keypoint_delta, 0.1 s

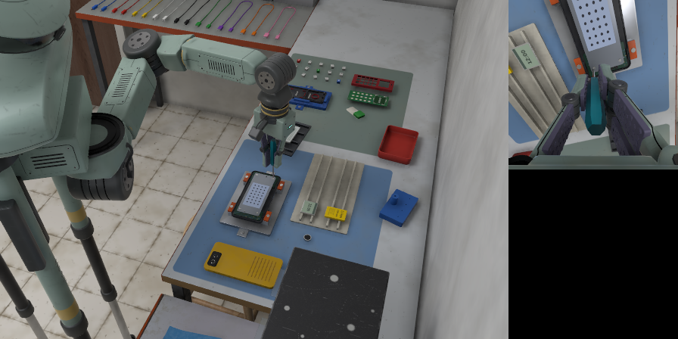R 41 821 907, 0 100 0, -80 0 60, 12. Base. Camera 926, -1 69 73, 100 1 0

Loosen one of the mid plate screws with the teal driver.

R500503500489500505513500497 B500500500
